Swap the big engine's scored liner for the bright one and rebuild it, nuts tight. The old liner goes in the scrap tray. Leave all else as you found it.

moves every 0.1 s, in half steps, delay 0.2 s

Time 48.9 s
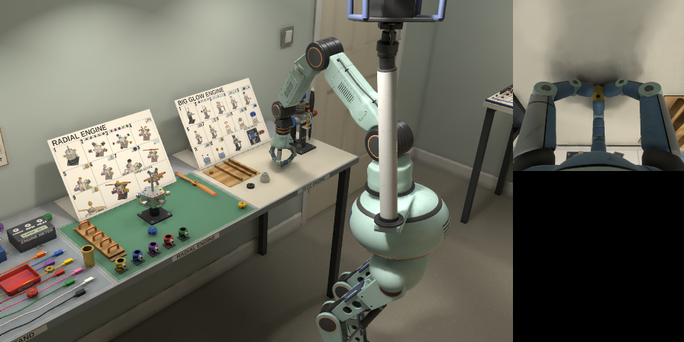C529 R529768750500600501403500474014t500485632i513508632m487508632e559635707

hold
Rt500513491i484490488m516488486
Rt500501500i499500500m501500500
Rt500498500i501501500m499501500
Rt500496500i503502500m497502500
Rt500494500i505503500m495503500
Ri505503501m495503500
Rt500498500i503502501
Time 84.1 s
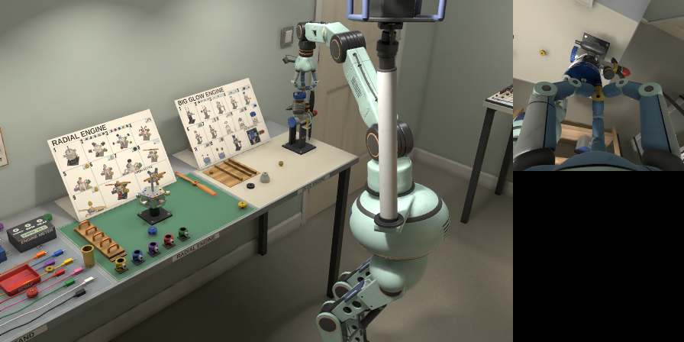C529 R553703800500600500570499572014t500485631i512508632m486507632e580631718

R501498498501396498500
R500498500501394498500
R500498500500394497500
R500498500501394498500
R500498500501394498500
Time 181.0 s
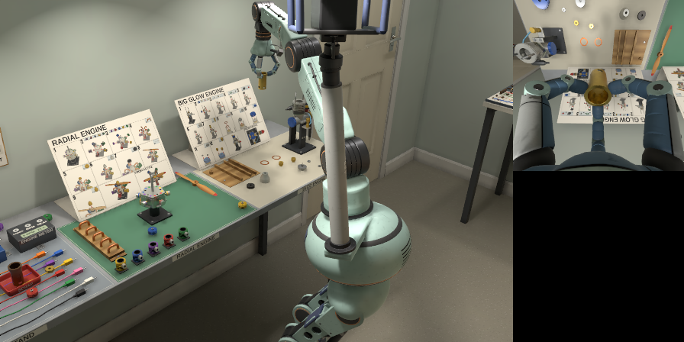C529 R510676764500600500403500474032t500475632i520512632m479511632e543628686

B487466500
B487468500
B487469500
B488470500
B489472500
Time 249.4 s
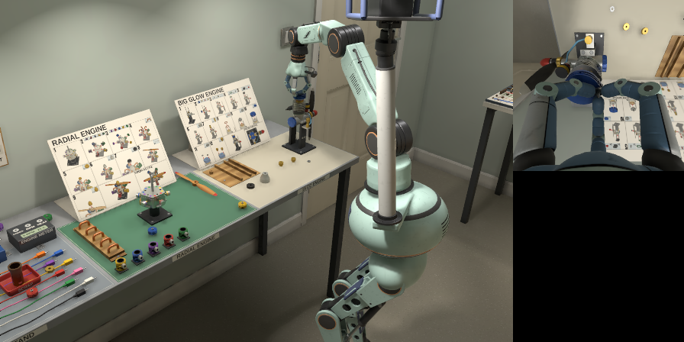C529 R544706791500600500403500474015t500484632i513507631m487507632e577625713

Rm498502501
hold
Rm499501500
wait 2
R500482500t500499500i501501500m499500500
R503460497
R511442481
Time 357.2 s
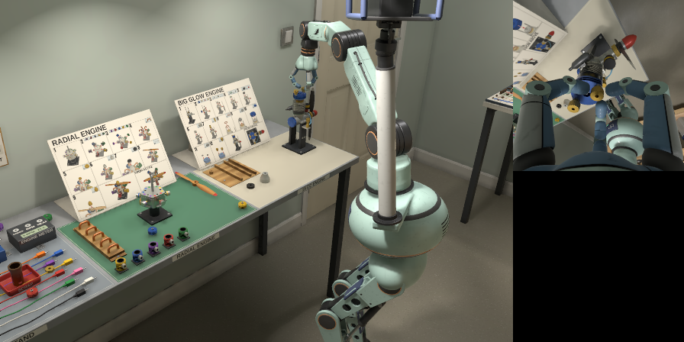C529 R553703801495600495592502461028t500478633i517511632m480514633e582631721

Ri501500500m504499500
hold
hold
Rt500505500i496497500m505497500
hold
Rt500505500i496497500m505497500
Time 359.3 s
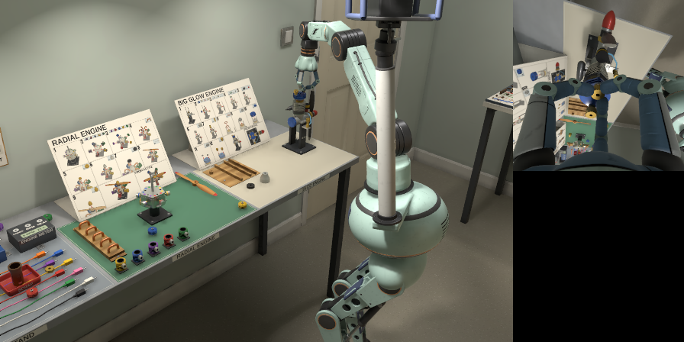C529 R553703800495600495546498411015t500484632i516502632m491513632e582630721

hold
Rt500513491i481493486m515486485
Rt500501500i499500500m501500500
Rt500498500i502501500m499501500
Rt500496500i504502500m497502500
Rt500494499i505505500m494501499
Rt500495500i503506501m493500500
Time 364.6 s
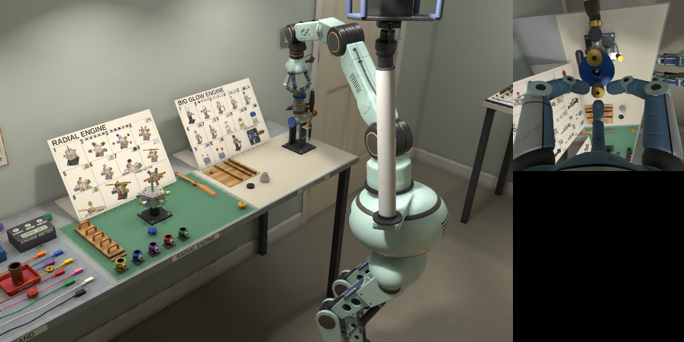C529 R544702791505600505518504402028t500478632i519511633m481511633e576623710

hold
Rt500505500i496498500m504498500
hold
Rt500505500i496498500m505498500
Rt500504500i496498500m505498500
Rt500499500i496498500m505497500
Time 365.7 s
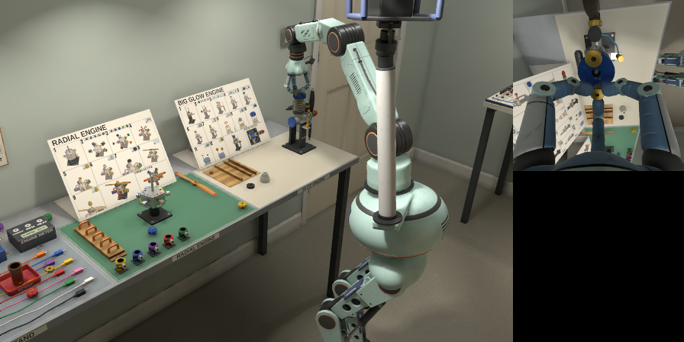C529 R544703791505600505517504402014t500484631i512507632m486508632e577623710

R500500500503532503500
R503500500503552503500t500517487i477487477m524485476
R504500501502568504500i476489477
R506500500503584505500m523484477
R507500498505586504500t500520485i473489473m525482473
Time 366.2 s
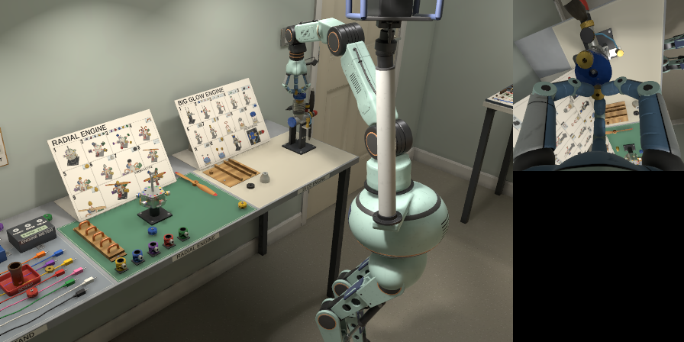C529 R544703791505600505481506402014t500484631i514505632m488510632e577623710

R507500498503558503500t500522483i471488469m527480468
R505500497500522500500t500522481i469488467m528478465
Rt500522482i469489467m527477465
R507500498500502500500
hold
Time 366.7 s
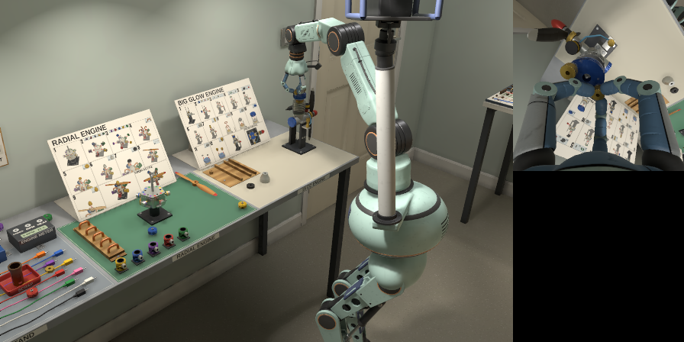C529 R544703791505600505443507418015t500485631i514504632m489512633e577622710

hold
R505500497502536501500i468490467m527476465
R504500495503564503500
R504500495502550501500
hold
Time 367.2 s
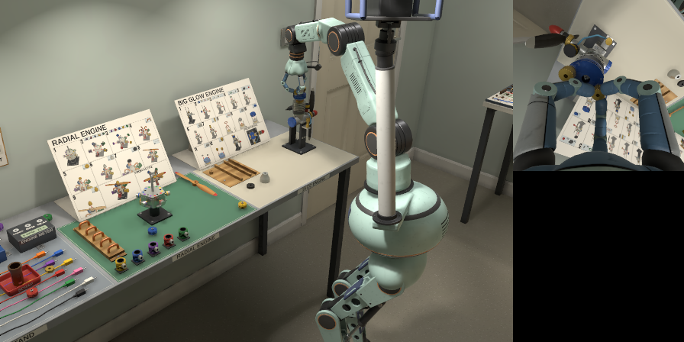C529 R544703791505600505426507433014t500485632i514504632m489512633e577622710

Ri468491467m526476464
hold
R505500497500508500500
R504500495502540504500i467492467m526475463
R502500494503574505500
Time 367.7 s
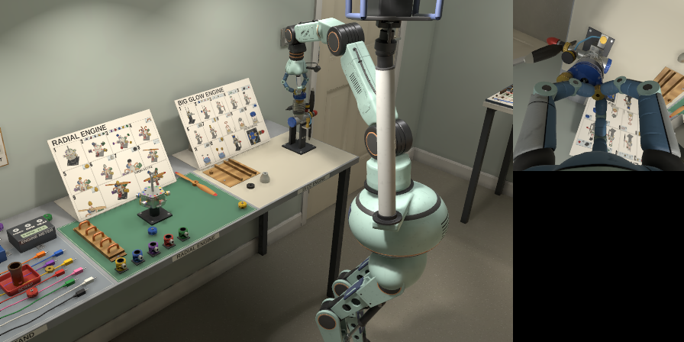C529 R544703791505600505420507441014t500485632i514504632m488512633e577623710

R501500496503590505500
R500500494505588504500
R501500496503558503500i467492468m526474462
R501500496502522501500
Ri467493468m526474461
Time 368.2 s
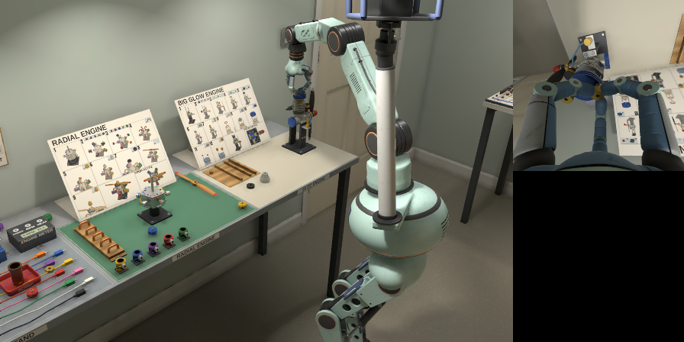C529 R544703791505600505400505502014t500485631i513504632m488512633e577622710

hold
R501500496500508500500
R500502497500540503500i467494468m526473459
R498502496503574505500
R497502497503592505500
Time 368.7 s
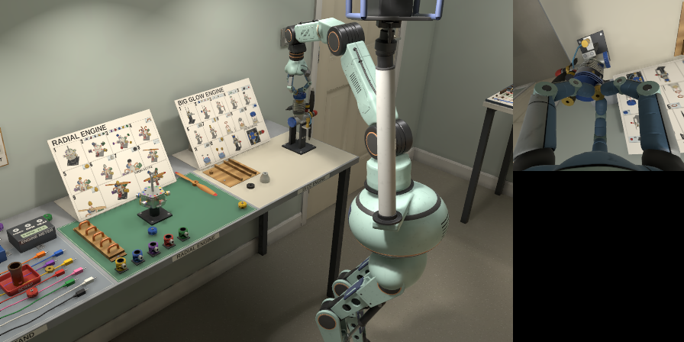C529 R544703791505600505401504516014t500485631i513505632m488512633e577623710

R497502497503588505500
R498502499503558503500t501521483i467495469m526473458
hold
R498502499500506500500
hold
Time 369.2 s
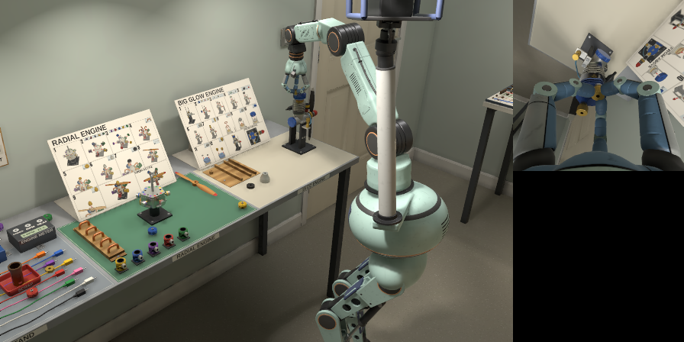C529 R544703791505600505426500567014t500486631i513505632m488512634e576623710

R498502499502510501500t501521483i466496469m526472458
R498502499503542503500
R497502500505576504500
R497502500505592504500
R496502502503588505500
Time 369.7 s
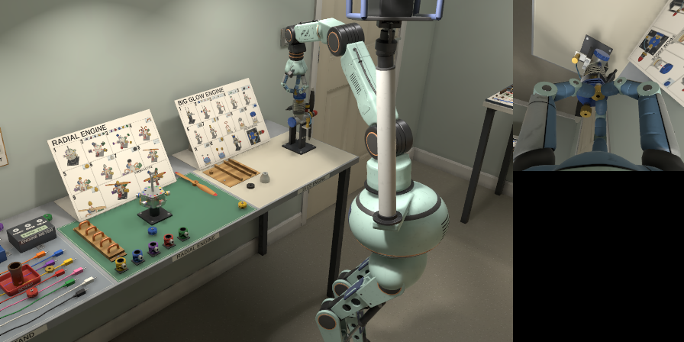C529 R543703791505600505448498585014t500486631i513505632m488512634e576623710

R497502500503556503500t501520484i466496469m525472459
R497502500502524501500
hold
hold
R499502502503540503500
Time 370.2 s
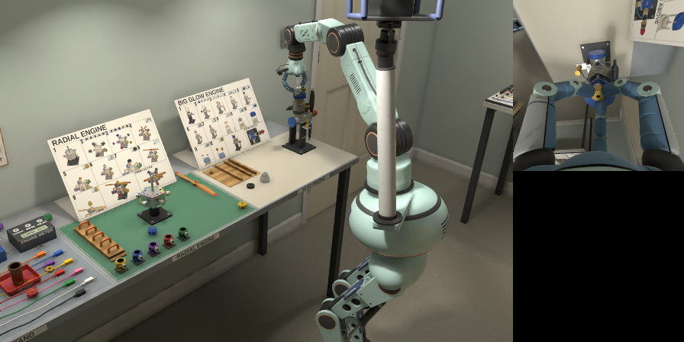C529 R543703791505600504487496599014t500486631i511508632m488512634e576623711

R497502503505580504500t501521484i469493470m525471458
R499502504506596505500
R499502504506588505500
R499502504505558504500t501521484m525471456
R497502503502522501500
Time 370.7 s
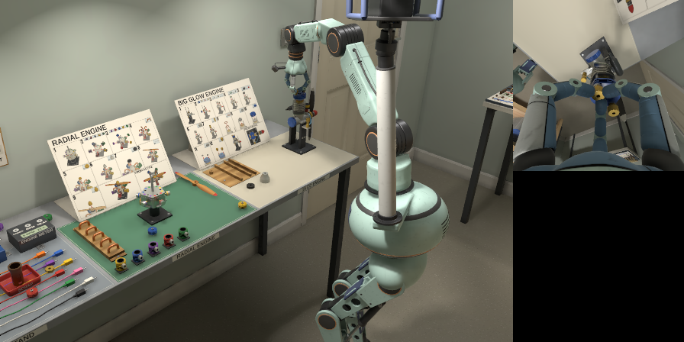C529 R543703791505600505546494589014t500485631i511509632m488512633e576624711

hold
hold
R499502504503542503500
R500502506505580504500
R500502506506594505500
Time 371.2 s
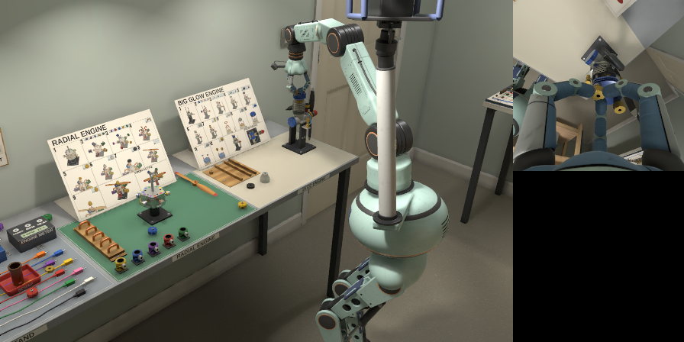C529 R543703792505600504562494578014t500485631i511509632m488512633e576624711

R499502504506590505500t501522484i471490472
R498502506505558504500t501525480i486477476m523475464
R503502513502522501500t500524481i499483499m526500487
R513498513t500520485i498486503m506511521
Rt500519486i493488496m503512524
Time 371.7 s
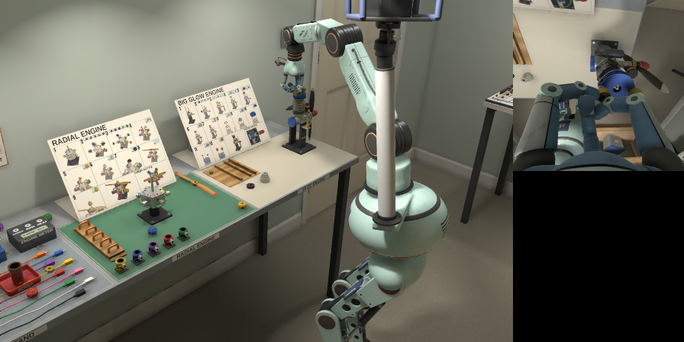C529 R541704791505600505595494530009t500495627i489501615m509481600e576624711

Rt500521483i489486484m503508515
Rt500523480i488485477m505506503
Rt500523479i488485477m505505500
R506500505t500524479m503505503
Ri492487483m499506508
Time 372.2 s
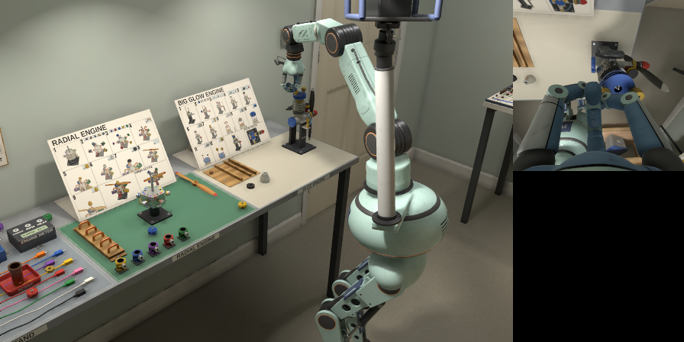C529 R541703791504600505595494529015t500497631i484499621m521483607e576623710

Rt500522479i493488485m498505510
R515500507t500522479i493487485
Rt500522478i493487484m498504507
Rm499504504
Ri492488483m498503503
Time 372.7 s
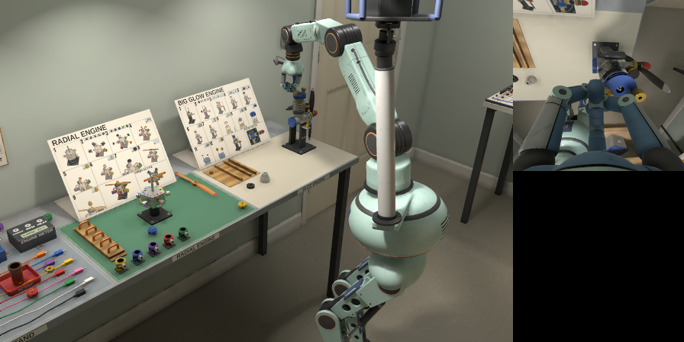C529 R540702790504600505596494529017t500502631i481499620m523483608e575623710

Rt500516482i496490488m494506508
Rt500500494i511499502m478514519
Rt500482501i530510512m465522524
Rt500479502i532513512m462524525
Rt500479502i529510507m469520519
Rt500490501m474516518
Rt500497500i525508508m485512508
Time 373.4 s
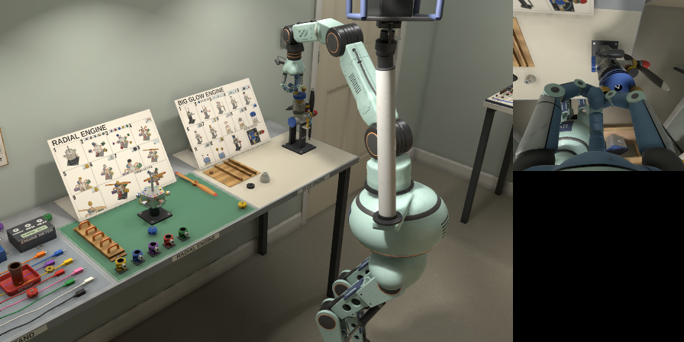C529 R541702789505600505596494529005t500483632i496507627m501493619e576623710

Rt500501500i528509510
Ri532511512m496505502
Ri536513513m500504501
Ri539514513
Ri542514513
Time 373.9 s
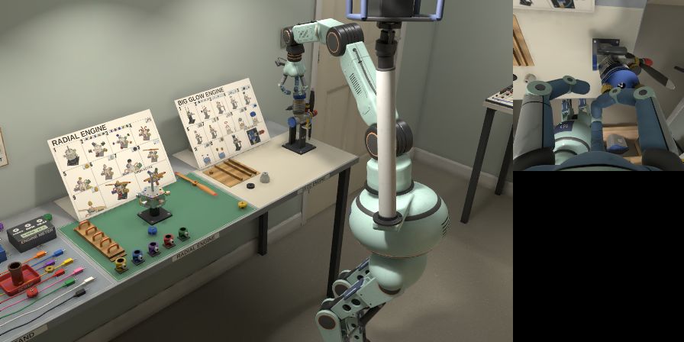C529 R542703788505600505596494528018t500478633i500507623m480508631e576623709

Ri546515513
R502488525i546515513m500500501
R501478527i547514513
R501476514i531506505
R500462500i488494499
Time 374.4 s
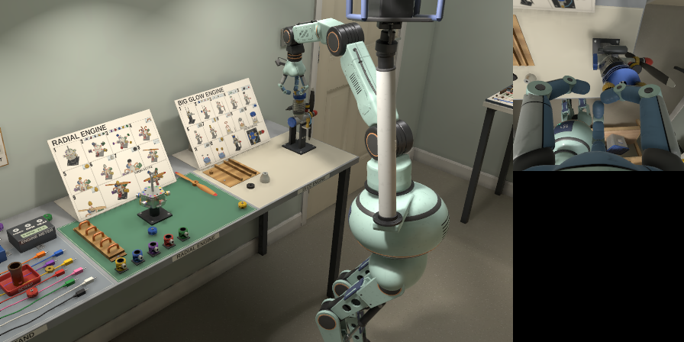C529 R542701790504600506596494528038t500478633i533516636m481511632e576623710

R501466496i474492496
R501484498i474493496
Ri486496496
Ri494498498
hold
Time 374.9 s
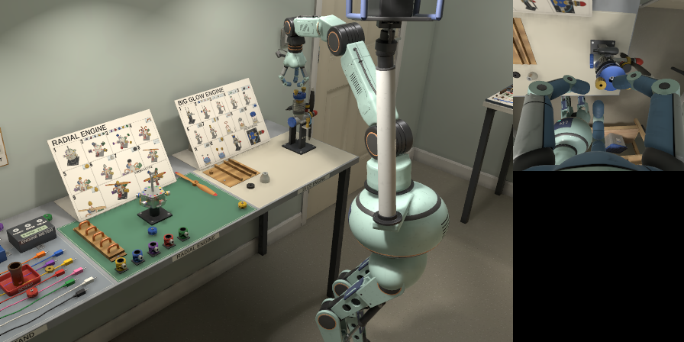C529 R542695791504600505595494529031t500478633i523512634m481511633e576622710

hold
hold
R507506504
R513512503500496500500
R512514502498474499500
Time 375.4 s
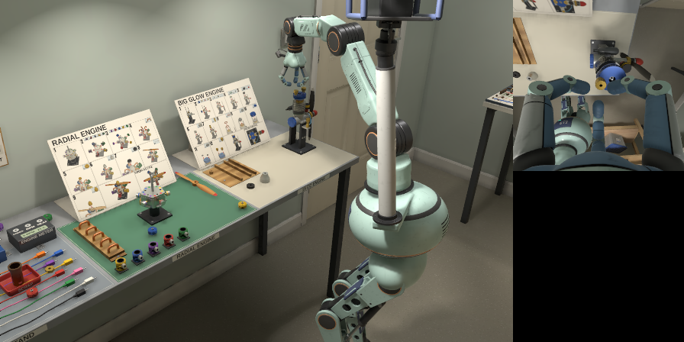C529 R542695791505600505595494529028t500478633i520511633m481511633e577622710

R506510500497448497500
R500508500497424495500
R500506500497408495500
R500506500497400495500
R500504500497398495500
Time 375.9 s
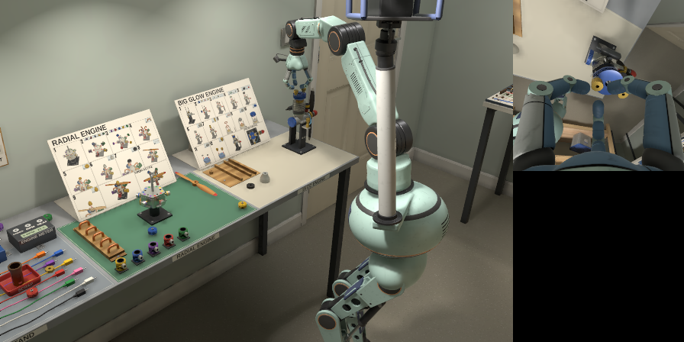C529 R544698792505600505567493574028t500478633i520511633m481511633e577622710

R500504500495400493500
R500504500495400493500
R500508500495410493500
R500510500495426496500
R500516500497456497500
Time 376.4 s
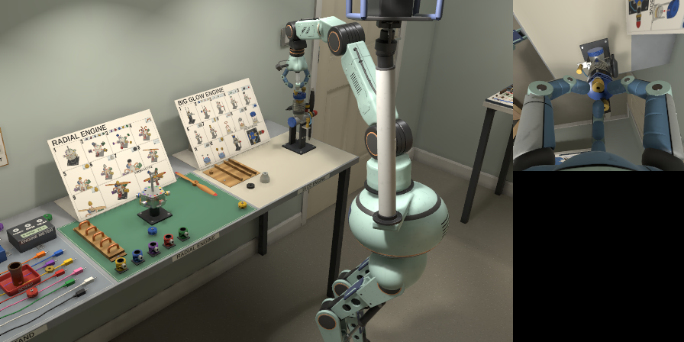C529 R544699792505600505481496598028t500478633i520511633m481511633e577623710

R500518500
R500514500
hold
hold
hold
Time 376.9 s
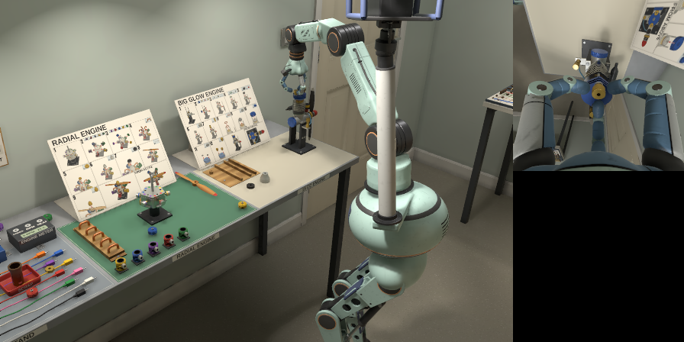C529 R544703792505600504462498593028t500478633i520511633m481511633e577623711

Rt500504500i496498500m504498500
hold
Rt500504500i496498500m504498500
Rt500504500i496498500m504498500
Rt500504500i496497500m504498500
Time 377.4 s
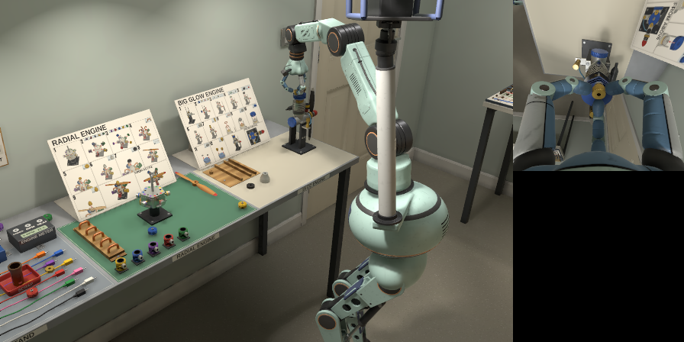C529 R544703792505600505462498593021t500482633i516509633m484509633e577623711

Rt500504500i500500499m504497500
Rt500504497i493496496m506496496
Rt500513489i481489484m518489484
Rt500517485i476486478m523487477
Rt500517487i477487479m522488479
R500498500502508501500m521488480
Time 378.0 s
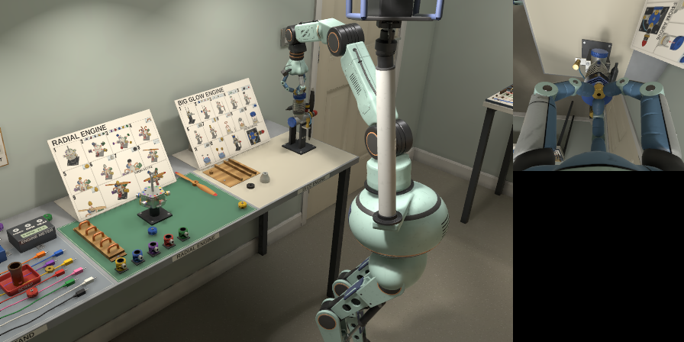C529 R544703792505600504462498593014t500485632i514508632m488507632e577623711

R500498500502522501500
R497498500503542503500t500518486i475486477m522487478
R494498500503562503500t500520484i472485473m524486475
R493500502503576505500t500522481i470485469m526484471
R492500504503588505500t500523479i468486466m526482469
